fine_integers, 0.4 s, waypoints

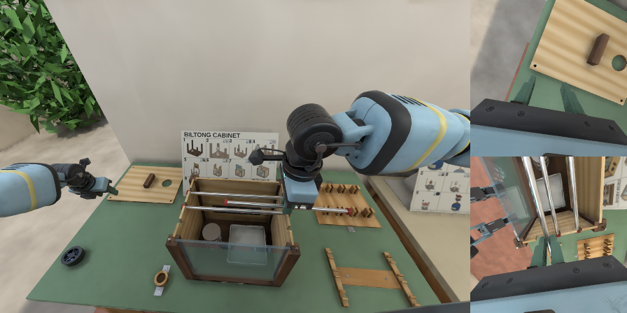R 379 -154 304, 0 0 -100, 98 -17 0, 9. L 650 473 85, 38 0 -92, 1 -100 0, 50. Base. Head -6 40. Camera 156 -8 659, 76 -7 -64, -10 -100 0
37883,-15409,30383,24034,20188,-11,897,65031,47300,8497,-30803,-81,-6133,5034,0,0,0,-982,7009

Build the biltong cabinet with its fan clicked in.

37137,-4160,29351,24044,20216,61,0,65032,47297,8492,-30804,-78,-6139,5034,-4,-10,1,-985,7030
